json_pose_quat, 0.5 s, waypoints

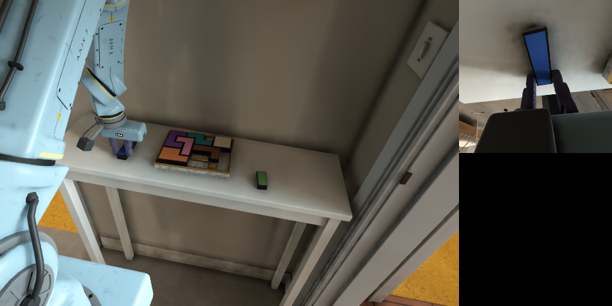R 493 107 870, 0 0 -100, 5 -100 0, 24. Camera -17 -231 1351, 77 7 -64, 16 -98 9
{"arm": {"position": [0.493, 0.107, 0.870], "rotation": [0.002, 1.000, 0.024, 0.000], "gripper": 0.024}}

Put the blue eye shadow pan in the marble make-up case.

{"arm": {"position": [0.494, 0.093, 0.919], "gripper": 0.021}}
